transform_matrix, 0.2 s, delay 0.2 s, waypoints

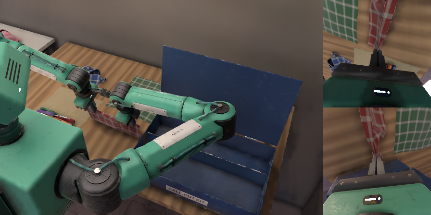R 504 -82 100, 26 1 -96, 97 0 26, 3. L 506 113 99, 25 0 -97, -97 0 -25, 2. Base. Camera -251 -567 1041, 65 30 -69, 43 -90 1
right matrix: -0.002 0.965 0.262 0.504 1.000 0.000 0.009 -0.082 0.009 0.262 -0.965 0.100; gripper: 0.003
left matrix: 0.004 -0.968 0.250 0.506 -1.000 -0.004 0.001 0.113 0.000 -0.250 -0.968 0.099; gripper: 0.002
base: 0.000 0.000 0.000

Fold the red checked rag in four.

right matrix: -0.003 0.942 0.336 0.489 1.000 0.000 0.007 -0.082 0.007 0.336 -0.942 0.090; gripper: 0.004
left matrix: 0.004 -0.947 0.321 0.491 -1.000 -0.002 0.006 0.112 -0.005 -0.321 -0.947 0.087; gripper: 0.005
